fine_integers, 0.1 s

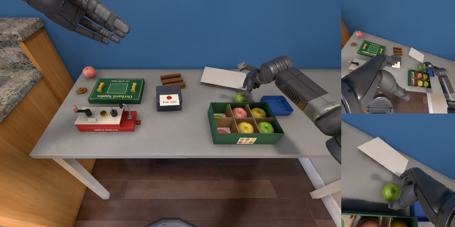R 670 -352 81, 2 8 -100, 97 -26 0, 52, tips 15 0 125, 15 92 125, 6 44 74, -10 40 66, -21 39 60. L 433 96 450, 3 -81 -59, -89 -28 35, 96, tips 15 12 123, 21 -106 124, 4 -106 125, -13 -107 122, -28 -104 102. Base. Head 0 46. Camera 96 0 573, 66 0 -75, 0 -100 0
66951,-35162,8074,-24522,-18818,-982,5231,1492,46,12466,1464,9184,12537,631,4371,7407,-981,4014,6572,-2116,3881,5954,43346,9623,44966,19466,-11817,6313,9600,1503,1198,12309,2112,-10566,12424,398,-10619,12530,-1256,-10691,12154,-2814,-10439,10221,0,0,0,-10,7983

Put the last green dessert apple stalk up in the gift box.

66888,-35189,5860,-24523,-18820,-987,4704,1491,348,12464,1463,8705,12537,632,4371,7417,-988,4012,6558,-2089,3879,5949,43337,9587,44967,19474,-11826,6310,9600,1502,1195,12310,2112,-10563,12425,398,-10616,12531,-1257,-10692,12153,-2814,-10437,10222,-2,-3,0,-25,7990
